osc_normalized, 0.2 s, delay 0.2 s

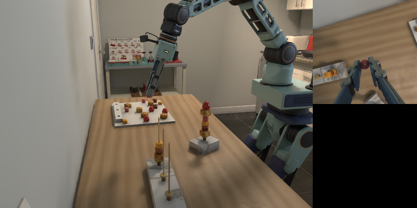R 674 214 252, 34 -1 -94, -2 -100 0, 21. Base. Camera 794 1160 504, -14 -94 -31, -99 15 -1

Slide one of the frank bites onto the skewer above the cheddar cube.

[-0.014, 0.330, 0.010, 0.000, 0.000, 0.000, 0.75, 0.000, 0.000, 0.000]
